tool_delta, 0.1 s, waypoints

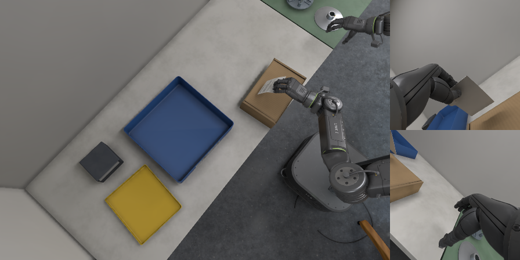R 600 984 679, -24 97 7, -83 -24 49, 75, tips 13 -5 105, 18 83 105, 3 83 105, -11 83 102, -24 83 88. L 323 947 440, -60 70 39, 58 72 -39, 0, tips 13 -34 103, 17 -41 105, 3 -43 104, -10 -38 100, -24 -40 92. Base. Camera 1986, 1 96 26, 100 -1 0

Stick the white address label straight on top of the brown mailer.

R501500500500500500499t500500500i500500500m500500500r500500500l500500500 L499500500500500500500t502486495i499515492m501505497r500499501l500499500 B494448515
